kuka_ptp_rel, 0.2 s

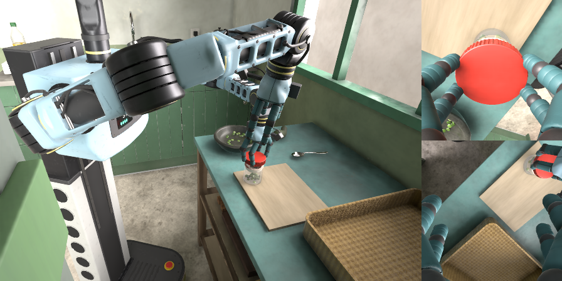R joints 118 12 -101 66 127 -94 -26, 495 -11 351, -12 15 -98, 20 97 12, 105, tips 19 -60 131, 19 61 131, -19 61 131, -19 -61 131. L joints 71 46 -76 100 77 -93 109, 481 192 122, 0 0 -100, -55 -84 0, 61, tips 19 38 130, 19 -39 131, -19 -40 131, -19 40 131. Torso joints 690. Base. Camera 493 -607 633, -19 85 -50, 97 23 2

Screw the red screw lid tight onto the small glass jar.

R: PTP_REL {A1 -4.28, A2 3.16, A3 -0.64, A4 3.27, A5 3.89, A6 7.36, A7 7.05}
R: GRIP(98.7)
R: SET_thumb({thumb_x 0.0, thumb_y 1.4, thumb_z 0.0})
R: SET_index({index_x 0.0, index_y -1.8, index_z 0.1})
R: SET_middle({middle_x 0.0, middle_y -1.8, middle_z 0.1})
R: SET_ring({ring_x 0.0, ring_y 1.8, ring_z 0.1})
L: PTP_REL {A1 -0.06, A2 0.10, A3 -0.02, A4 0.16, A5 -0.04, A6 0.07, A7 0.06}
L: GRIP(46.2)
